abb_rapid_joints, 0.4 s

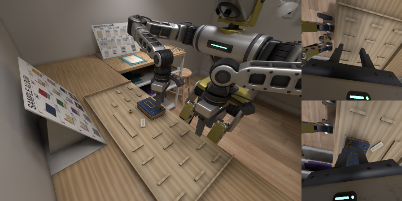R joints 101 26 -106 111 -85 76 144, 376 -59 81, 0 0 -100, 88 48 0, 30. L joints 107 49 -107 120 -82 81 -20, 376 175 116, 0 0 -100, 100 3 0, 50. Torso joints 356. Base. Camera 726 324 472, -49 -64 -59, -80 60 2
T_ROB_R: MoveAbsJ [100.8,26.1,-105.9,111.0,-84.7,76.1,144.1], vmax, fine, tool0;
T_ROB_R: g_MoveTo 29.5;
T_ROB_L: MoveAbsJ [107.3,48.6,-107.3,119.5,-82.2,80.9,-20.0], vmax, fine, tool0;
T_ROB_L: g_MoveTo 50.3;
Set_torso [356.4];
Set_base [0.0,0.0,0.0];

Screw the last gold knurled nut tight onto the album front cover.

T_ROB_R: MoveAbsJ [99.1,28.1,-104.6,108.6,-85.4,77.6,104.0], vmax, fine, tool0;
Set_base [-0.1,0.0,0.0];
